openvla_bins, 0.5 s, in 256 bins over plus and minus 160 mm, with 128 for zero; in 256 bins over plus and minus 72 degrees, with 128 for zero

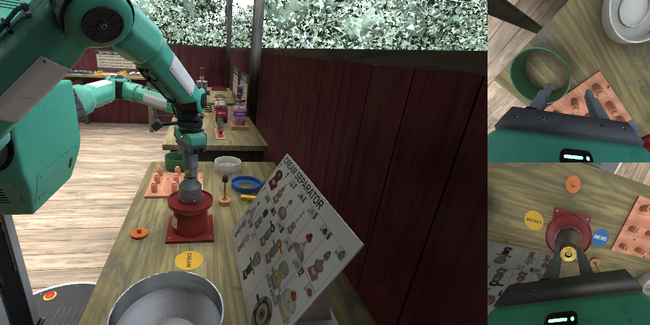R -157 24 851, -6 93 37, -54 -34 77, 31. L -266 -40 1315, -6 93 37, 75 29 -59, 67. Base. Camera 537, 6 -93 -37

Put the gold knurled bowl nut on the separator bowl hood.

128 128 128 123 222 164 0 128 128 128 128 128 128 155 128 128 128
